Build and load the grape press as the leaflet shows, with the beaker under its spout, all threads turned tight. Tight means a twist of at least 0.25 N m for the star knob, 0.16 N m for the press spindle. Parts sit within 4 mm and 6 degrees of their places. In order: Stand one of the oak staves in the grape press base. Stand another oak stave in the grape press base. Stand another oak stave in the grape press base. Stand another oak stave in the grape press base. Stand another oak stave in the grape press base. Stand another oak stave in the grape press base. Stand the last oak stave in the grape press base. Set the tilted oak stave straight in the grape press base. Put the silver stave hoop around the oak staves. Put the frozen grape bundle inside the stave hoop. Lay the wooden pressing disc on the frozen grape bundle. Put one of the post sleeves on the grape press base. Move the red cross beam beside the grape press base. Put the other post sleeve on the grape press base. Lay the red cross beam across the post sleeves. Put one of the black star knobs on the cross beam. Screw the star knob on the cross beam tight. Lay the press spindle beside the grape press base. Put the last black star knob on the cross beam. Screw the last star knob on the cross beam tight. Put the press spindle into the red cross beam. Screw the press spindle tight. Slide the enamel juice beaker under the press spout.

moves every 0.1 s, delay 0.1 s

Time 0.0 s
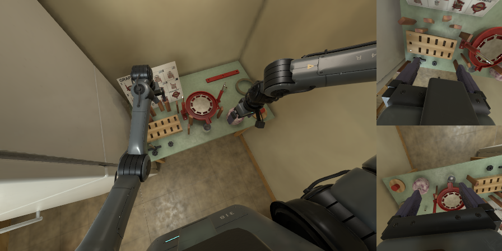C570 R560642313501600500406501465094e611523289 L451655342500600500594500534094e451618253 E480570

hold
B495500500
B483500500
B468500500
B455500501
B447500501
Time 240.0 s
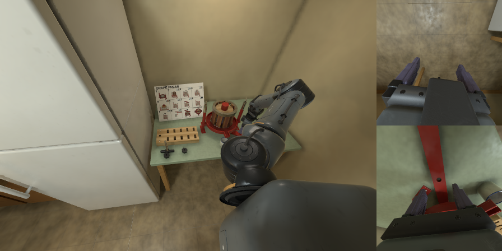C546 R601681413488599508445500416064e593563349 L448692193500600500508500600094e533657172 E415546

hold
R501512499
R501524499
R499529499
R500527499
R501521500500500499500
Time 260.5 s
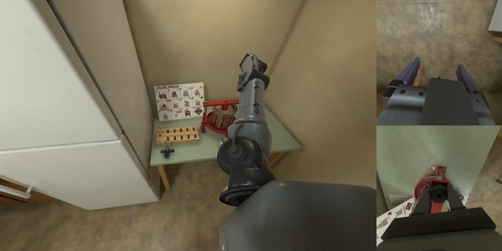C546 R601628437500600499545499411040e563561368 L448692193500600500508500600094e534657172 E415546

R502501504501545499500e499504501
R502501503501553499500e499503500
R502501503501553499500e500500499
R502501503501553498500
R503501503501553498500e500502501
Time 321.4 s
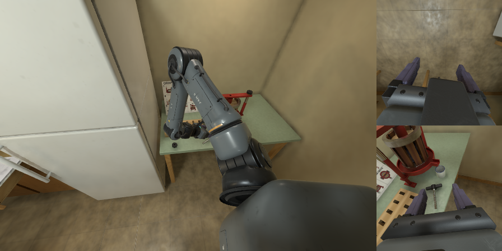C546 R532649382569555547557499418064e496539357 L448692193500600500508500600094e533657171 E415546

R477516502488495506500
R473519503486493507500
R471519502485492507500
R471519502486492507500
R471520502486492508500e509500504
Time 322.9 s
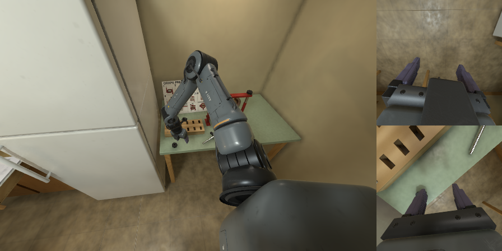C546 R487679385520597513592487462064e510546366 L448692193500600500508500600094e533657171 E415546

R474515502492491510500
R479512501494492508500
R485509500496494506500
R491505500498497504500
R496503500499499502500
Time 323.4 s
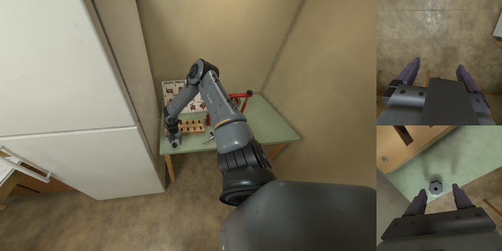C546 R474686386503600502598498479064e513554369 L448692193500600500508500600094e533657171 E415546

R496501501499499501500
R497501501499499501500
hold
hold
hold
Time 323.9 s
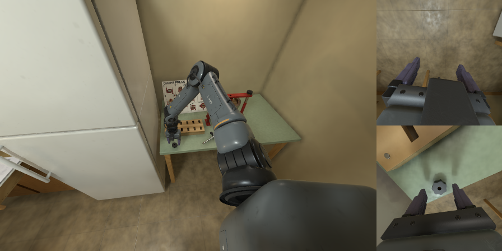C546 R473687386500600500598500481064e513555369 L448692193500600500508500600094e533657171 E415546

hold
hold
R499512499
R499523499e491518501
R501523498e490516500
R500515499
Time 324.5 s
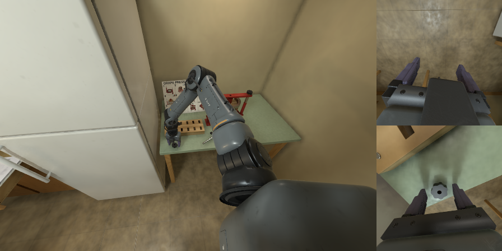C546 R473693385500600500598500481064e511559370 L448692193500600500508500600094e533657171 E415546

R499507501
hold
hold
R500500499500500500472
hold
hold
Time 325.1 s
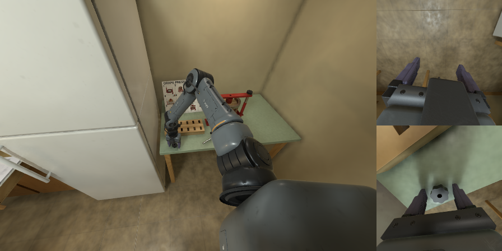C546 R473696385500600500598500481064e509562370 L448692193500600500508500600094e533657171 E415546

hold
hold
hold
R500497501
R502483503500498500494
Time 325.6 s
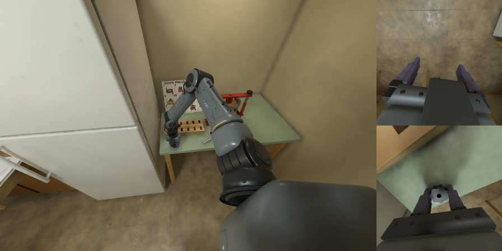C546 R473696385500600500598500481041e509562370 L448692193500600500508500600094e533657172 E415546

R506468506500496500500
R516463515500491500500e518469498
R526466524499486500500e512466494
R530468528499484500500
R531468529500483500500
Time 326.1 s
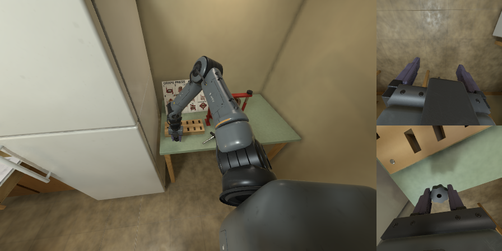C546 R479681391500600500600500494040e516549369 L448692193500600500508500600094e533657172 E415546

R530468528500483500500
R530468528500483500500
R530467529500483500500
R529467529500483500500
R529468528500483500500
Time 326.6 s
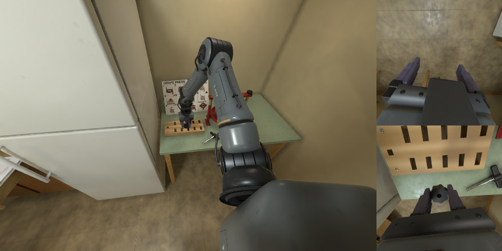C546 R496663407500600500596500526040e520534363 L448692193500600500508500600094e533657172 E415546

R530468528500483500500
R530468528500484500500
R529468528501484500500
R529468528501483500500
R529468528500483500500
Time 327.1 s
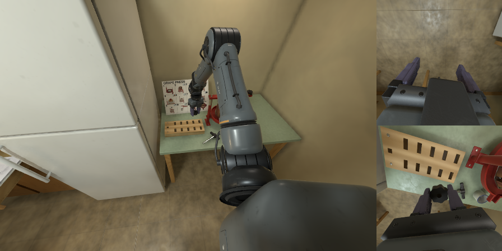C546 R512646423500600500583500555040e524527360 L448692193500600500508500600094e533657172 E415546

R530468529500483500500
R530468529500483500500
R530469528500484500500
R529469527500484500500
R527470526500485500500
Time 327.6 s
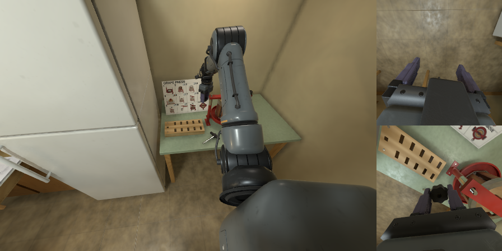C546 R528628438500600500561500579040e529527360 L448692193500600500508500600094e533657172 E415546

R524474523500486499500
R518482516500490499500
R511489510500494500500
R506494506
R504496504500498500500
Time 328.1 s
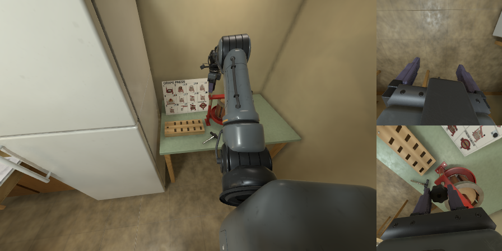C546 R539616449500600499542500591040e535532364 L448692193500600500508500600094e533657172 E415546

R503496504501498500500
R503497503
R501498501500499500500
hold
R500500500
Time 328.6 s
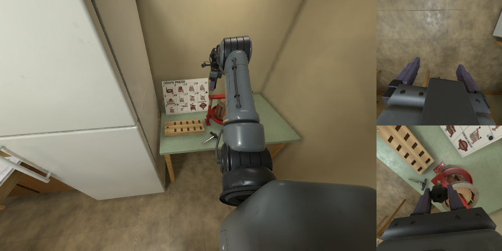C546 R541614451500600500540500592040e536534364 L448692193500600500508500600094e533657172 E415546

hold
hold
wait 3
R500511500
R501522500
R501524500499500500500
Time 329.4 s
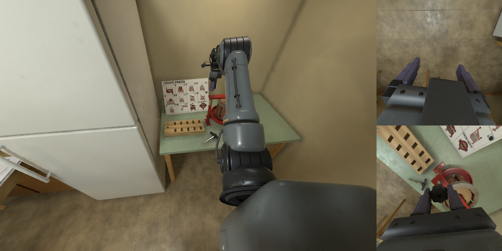C546 R541615451500600500539500592040e536534365 L448692193500600500508500600094e533657172 E415546

R500519501
R500515501
R500511500
R500509500
R500512500
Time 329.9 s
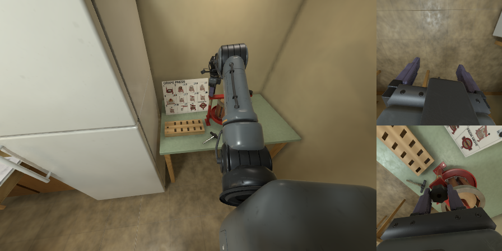C546 R541625451500600499539501592040e536539367 L448692193500600500508500600094e533657172 E415546

hold
hold
hold
hold
R501502501500522500500
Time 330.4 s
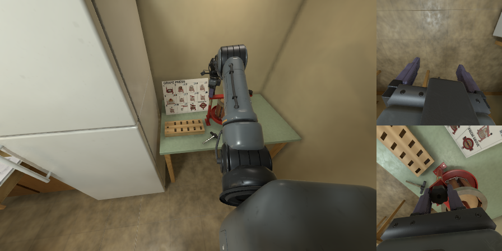C546 R541627450500600499539501592040e536540367 L448692193500600500508500600094e533657172 E415546

R501502501500545499500
R501502501500553499500
R501502501500553499500
R501502501500553499500
R501502501500553499500
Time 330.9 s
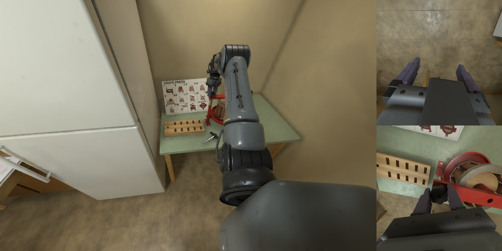C546 R541627450499600499590501543040e538539367 L448692193500600500508500600094e533657172 E415546

R501502501500554499500
R501502501500554499500
R501502501500553499500
R501502501500553499500
R500502501500553499500
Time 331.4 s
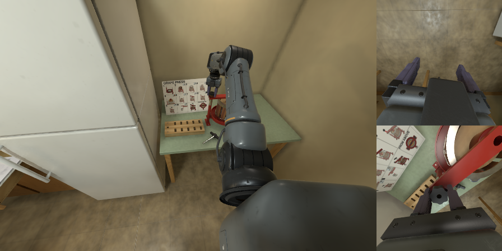C546 R541627450499600500585500447040e540542368 L448692193500600500508500600094e533657172 E415546

R500502501500554499500
R500502502500554500500
R500502502500549500500
R500502502500531500500
hold
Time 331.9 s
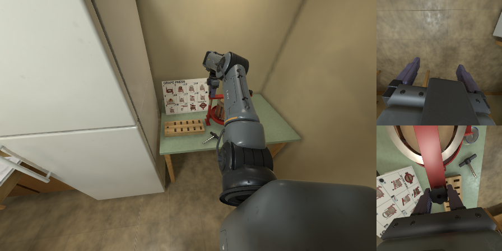C546 R541627450500600499504499400040e539548370 L448692193500600500508500600094e533657172 E415546

hold
hold
R500502502501523500500e501504501
R500502502501545500500
R500502502501552500500
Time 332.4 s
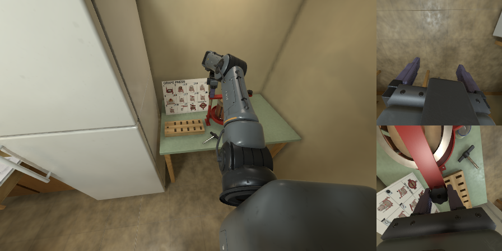C546 R541627450501600499481499402040e538550371 L448692193500600500508500600094e533657172 E415546

R500502502501553500500
R500502502501553500500
R500502502501553500500
R501501502500554500500
R501501502500554500500
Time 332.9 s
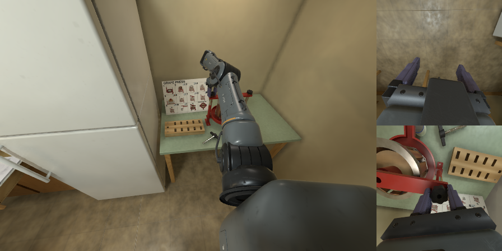C546 R541628450500600499407500462040e535557372 L448692193500600500508500600094e533657172 E415546

R501501502500553500500
R501501502500553499500
R501501502500553499500
R501501502500550499510
R501501502500531499500
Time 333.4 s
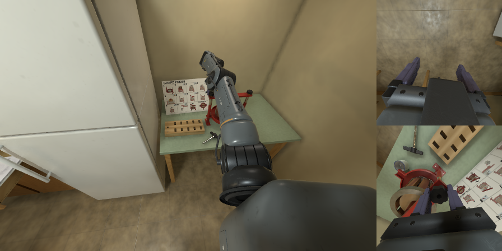C546 R541628450499600499418500557040e532562373 L448692193500600500508500600094e533657172 E415546

R501501502500511499500
hold
hold
hold
hold
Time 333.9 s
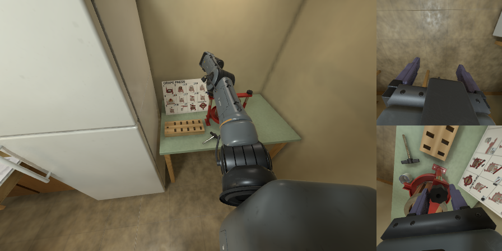C546 R541628451500600499437501578050e531563373 L448692193500600500508500600094e533657172 E415546

hold
R499499500
hold
R499500500
hold
hold
